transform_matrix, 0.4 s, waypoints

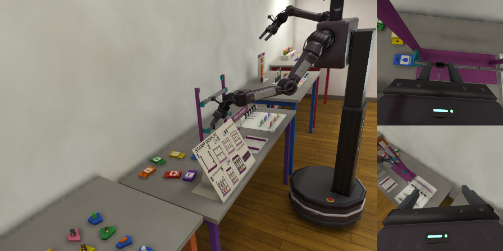R 628 -222 582, 51 54 -66, 75 -66 4, 110. L 560 624 162, 57 8 -82, 13 -99 0, 41. Base. Camera -366 1824 800, 64 -66 -39, -75 -65 -11
right matrix: 0.419 0.749 0.513 0.628 0.517 -0.661 0.544 -0.222 0.747 0.037 -0.664 0.582; gripper: 0.110
left matrix: 0.810 0.129 0.572 0.560 0.104 -0.992 0.076 0.624 0.577 -0.002 -0.817 0.162; gripper: 0.041
base: 0.000 0.000 0.000

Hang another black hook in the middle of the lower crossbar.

right matrix: 0.419 0.749 0.513 0.629 0.517 -0.661 0.544 -0.222 0.747 0.037 -0.664 0.582
left matrix: 0.815 0.121 0.566 0.540 0.086 -0.992 0.088 0.609 0.572 -0.023 -0.820 0.188
